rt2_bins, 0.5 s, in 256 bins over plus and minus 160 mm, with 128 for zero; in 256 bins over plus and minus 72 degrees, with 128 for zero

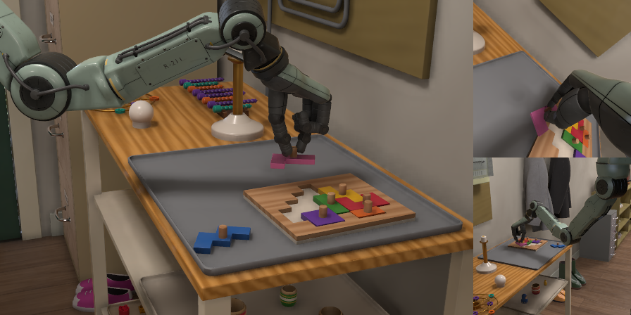R 665 -369 80, 0 0 -100, 100 -9 0, 2, tips 20 40 149, 22 69 150, 8 53 87, -13 48 77. Camera -84 -1263 478, 54 77 -34, 82 -57 1

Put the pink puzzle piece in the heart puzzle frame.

0 83 56 127 128 128 170 255 128 128 128 128 128 128 128 128 128 128 128 128
